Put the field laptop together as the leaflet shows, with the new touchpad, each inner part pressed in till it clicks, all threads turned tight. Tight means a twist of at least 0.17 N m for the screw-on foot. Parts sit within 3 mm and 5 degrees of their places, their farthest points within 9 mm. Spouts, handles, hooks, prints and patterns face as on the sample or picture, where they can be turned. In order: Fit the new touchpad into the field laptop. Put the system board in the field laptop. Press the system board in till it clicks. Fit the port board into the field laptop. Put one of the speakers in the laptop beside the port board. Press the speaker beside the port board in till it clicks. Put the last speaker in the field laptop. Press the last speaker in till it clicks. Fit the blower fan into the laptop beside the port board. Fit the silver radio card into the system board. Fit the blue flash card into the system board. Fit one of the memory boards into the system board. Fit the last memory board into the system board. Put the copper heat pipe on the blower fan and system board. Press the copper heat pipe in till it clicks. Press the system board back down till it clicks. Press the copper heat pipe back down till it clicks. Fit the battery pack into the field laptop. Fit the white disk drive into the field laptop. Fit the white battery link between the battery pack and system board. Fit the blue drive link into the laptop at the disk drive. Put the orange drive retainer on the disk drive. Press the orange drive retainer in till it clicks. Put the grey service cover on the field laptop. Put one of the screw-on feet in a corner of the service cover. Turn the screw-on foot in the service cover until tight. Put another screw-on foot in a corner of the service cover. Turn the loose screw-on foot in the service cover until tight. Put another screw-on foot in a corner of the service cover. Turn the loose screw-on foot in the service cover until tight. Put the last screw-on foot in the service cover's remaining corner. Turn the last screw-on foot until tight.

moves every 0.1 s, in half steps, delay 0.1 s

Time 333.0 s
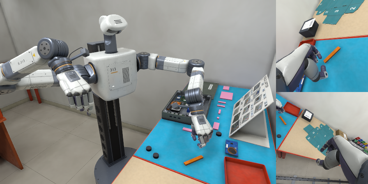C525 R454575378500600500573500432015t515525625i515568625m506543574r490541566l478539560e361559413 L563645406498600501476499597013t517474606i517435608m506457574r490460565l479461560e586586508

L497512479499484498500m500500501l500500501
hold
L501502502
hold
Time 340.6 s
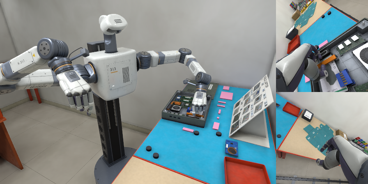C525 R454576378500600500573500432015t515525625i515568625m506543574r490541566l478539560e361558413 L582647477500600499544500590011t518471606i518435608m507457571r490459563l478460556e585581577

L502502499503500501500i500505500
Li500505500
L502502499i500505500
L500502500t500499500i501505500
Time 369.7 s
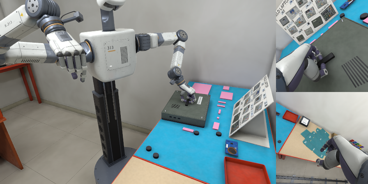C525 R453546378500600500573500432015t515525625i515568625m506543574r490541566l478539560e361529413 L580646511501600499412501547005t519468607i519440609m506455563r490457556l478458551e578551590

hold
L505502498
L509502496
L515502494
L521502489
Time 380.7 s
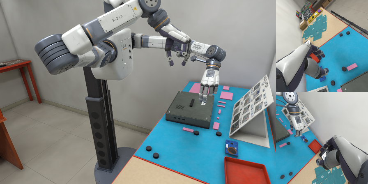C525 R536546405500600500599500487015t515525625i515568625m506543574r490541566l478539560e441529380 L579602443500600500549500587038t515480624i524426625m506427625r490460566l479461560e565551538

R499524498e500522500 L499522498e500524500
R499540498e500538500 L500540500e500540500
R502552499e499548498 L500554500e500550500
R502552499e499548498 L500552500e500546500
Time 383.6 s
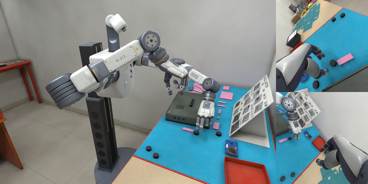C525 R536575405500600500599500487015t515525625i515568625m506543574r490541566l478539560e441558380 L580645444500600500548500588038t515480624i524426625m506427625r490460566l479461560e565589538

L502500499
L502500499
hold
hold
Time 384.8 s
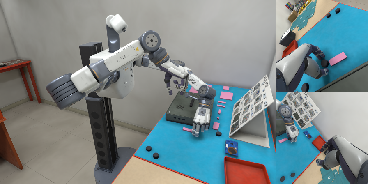C525 R536575405500600500599500487015t515525625i515568625m506543574r490541566l478539560e441559380 L576656445500600501548499588038t515480624i524426625m506427625r490460566l479461560e565593541

hold
Lt500494500i500505500m500505500
hold
hold
Lt500494500i500505500m500505500
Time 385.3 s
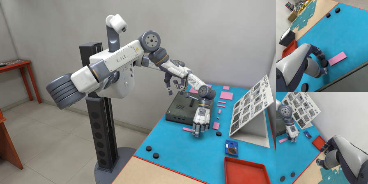C525 R536576405500600500599500487015t515525625i515568625m506543574r490541566l478539560e441559380 L576656445500600501548499588031t515476625i524431625m506431625r490460566l479461560e565594541

Lt500495500m500505500
Lt500494500i500505500m500505500
Lt500493499i500505500m500505500
Lt500498499i500501500m500505500
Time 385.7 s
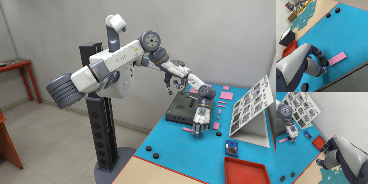C525 R536576405500600500599500487015t515525625i515568625m506543574r490541566l478539560e441559380 L576656446500600501548499588024t515474625i524435626m506436625r490460566l479461560e565594541

Lt500494498i500501499m500501499
Lt501488497i499504498m500503498r500500498l500500498
Lt501484496i499506498m500504498r500500497
Lt501487497i499505499m500504498l501500497
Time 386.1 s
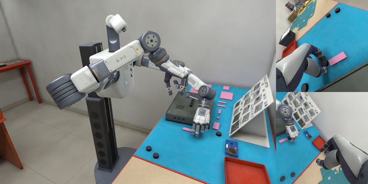C525 R536576405500600500599500487015t515525625i515568625m506543574r490541566l478539560e441559380 L576656445500600501548499588022t515473624i524435625m506437625r490460565l479461559e565594541

Lt501488497r500500497l501499497
Lr500500497
Lt501489498r500500497l500500498
Lr500500497l500500498
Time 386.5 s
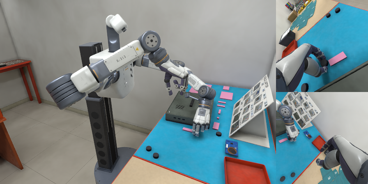C525 R536576405500600500599500487015t515525625i515568625m506543574r490541566l478539560e441559380 L576656445500600501548499588021t515472624i524435625m507437625r490460561l479460555e565594541

hold
Lt501488497i499506498m499505498r500499497l500499498
Ll500499498
Lt501486496i499507498m500506498
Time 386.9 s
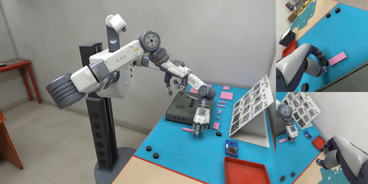C525 R536576405500600500599500487015t515525625i515568625m506543574r490541566l478539560e441559380 L576656445500600501548499588021t515472625i524435625m506437625r490459558l479460553e565594541

Lm500506498r499499498l500499499
Ll500499499
L499498498t501486496i499508498r500499499
L499492498t501485496r500498499
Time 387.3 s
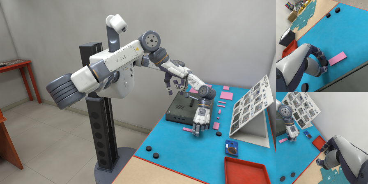C525 R536576405500600500599500487015t515525625i515568625m506543574r490541566l478539560e441559380 L576656445500600501548499588021t515472625i524435625m506437625r490459556l478458551e565594541

L498474501500494500500
L495448509500486500500
L488440518499468498500e526438554
L478452529499450498500e528420569
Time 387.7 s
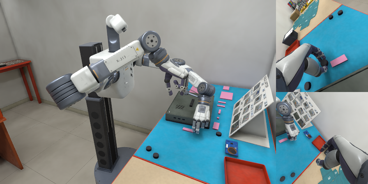C525 R536576405500600500599500487015t515525625i515568625m506543574r490541566l478539560e441559380 L575648447501600501539499592020t515471625i524435625m506437625r490457556l478458551e567588546

Re500500500 L471468539500436500500e523408567
L469476540499434503500e512402552
L470480537499436503500e503412538
L470486535501438502500e502450534
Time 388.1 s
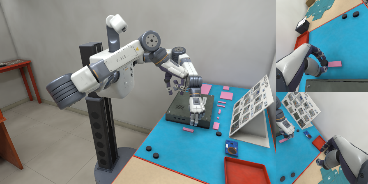C525 R536576405500600500599500487015t515525625i515568625m506543574r490541566l478539560e441559380 L569643454501600501499500600020t515471624i524435625m506437625r490457556l478458551e570570556

L466486537501434502500e505502537
L467484540501426502500e508544538
L467482545500418500500e505544522
L466480548500412500500e501520497
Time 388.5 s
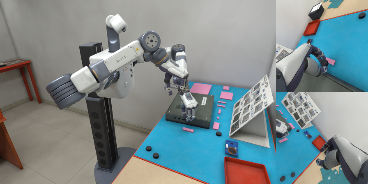C525 R536576405500600500599500487015t515525625i515568625m506543574r490541566l478539560e441559380 L563640462500600501454499589020t515471624i524435625m506437625r490457556l478458551e571574563

L461480550499408498500e497500477
L459482551500406500500e495496459
L457488552502404499500e491504445
L460484553503404501500e486490432
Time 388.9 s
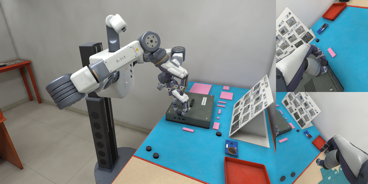C525 R536575405500600500599500487015t515525625i515568625m506543574r490541566l478539560e441558380 L555636471500600499411500546020t515471624i524435625m506437625r490457556l478458551e571574557

Re501504502 L457494556504404500500e487494429
L458488553504404500500e479464426
L458494549504410500500e476446430
L466502541504424500500e474438441
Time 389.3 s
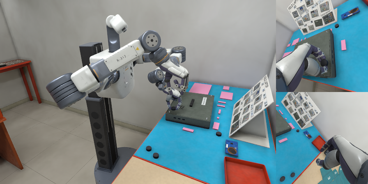C525 R536576405500600500599500487015t515525625i515568625m506543574r490541566l478539560e441559380 L547635482500600499401500486020t515471624i524435625m506437625r490457556l478458551e567569545

L478504529503446501500e482454464
L489504516503472501500e489474481
Le493490490
hold
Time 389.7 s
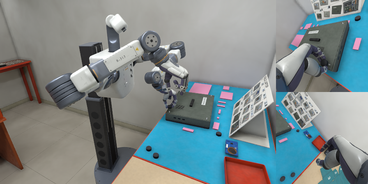C525 R536576405500600500599500487015t515525625i515568625m506543574r490541566l478539560e441558380 L544635485500600500407500463020t515471624i524435625m506437625r490457556l478458551e565562540

hold
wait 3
L498500501
L498500501500498500500
hold
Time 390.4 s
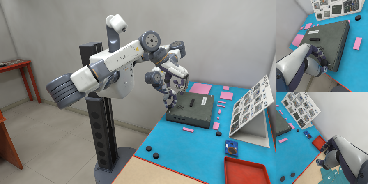C525 R536576405500600500599500487015t515525625i515568625m506543574r490541566l478539560e441558380 L544635485500600501407500463020t515471624i524435625m506437625r490457556l478458551e565562540

hold
L501508497
L500516496
L499524494
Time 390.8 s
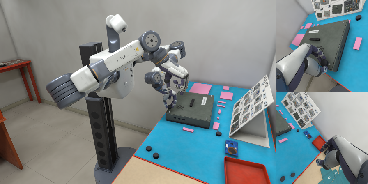C525 R536576405500600500599500487015t515525625i515568625m506543574r490541566l478539560e441558380 L544636485500600501407500462020t515471624i524435625m506437625r490457556l478458551e565563539

L499526494498498501500
L500524496
L502518499
L500512500
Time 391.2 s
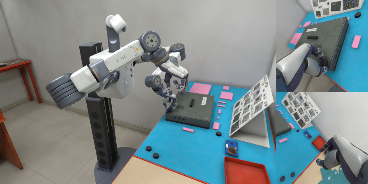C525 R536576405500600500599500487015t515525625i515568625m506543574r490541566l478539560e441558380 L544641484500600500408500462020t515471624i524435625m506437625r490457556l478458551e565566538

L500510500
hold
hold
hold
L500502500500512500500t501484495i498510497m500508497
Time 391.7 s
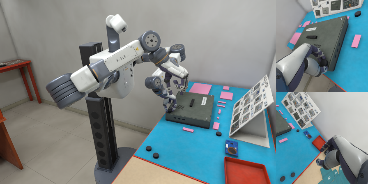C525 R536576405500600500599500487015t515525625i515568625m506543574r490541566l478539560e441558380 L544642484500600500408500462020t515471624i524435625m506437625r490457556l478458551e565567538

L500502500500526500500
L500502500500548500500
L500502500500566500500i499510497e510472537
L500502500500586500500
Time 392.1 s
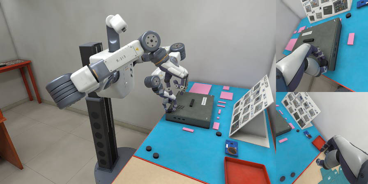C525 R536576405500600500599500487015t515525625i515568625m506543574r490541566l478539560e441558380 L544642484500600500402500482020t515471624i523435625m506437625r490457556l478458551e565565540

L500500500500598500500e514464572
L500500500498604501500
L500500500498606501500e513470599
L500502500498604501500
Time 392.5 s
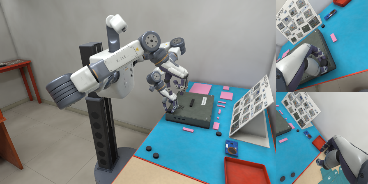C525 R536576405500600500599500487015t515525625i515568625m506543574r490541566l478539560e441559380 L544642484500600500410500544020t515471624i524436625m506437625r490457556l478458551e568559553

L500500500500606500500e501470591
L500500500500604500500
L500502500500602500500e483446547
L498502501499596503500
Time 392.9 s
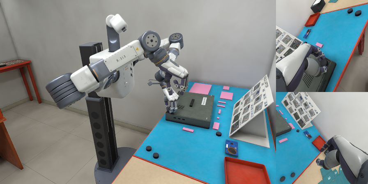C525 R536576405500600500599500487015t515525625i515568625m506543574r490541566l478539560e441558380 L544642484501600501467500595020t515471624i524436625m506437625r490457556l478458551e567551572

L500500500499584503500
L500500500499552503500
hold
L500500500500504500500
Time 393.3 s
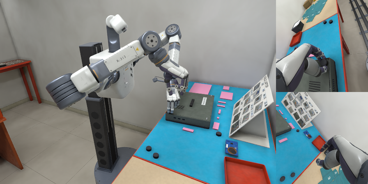C525 R536576405500600500599500487015t515525625i515568625m506543574r490541566l478539560e441559380 L544642484500600500506500600020t515471624i524436625m506437625r490457556l478458551e562538567

hold
hold
Lt500492498i499505499m500504499
L500502500500498500500t499500500i500501500m500500501
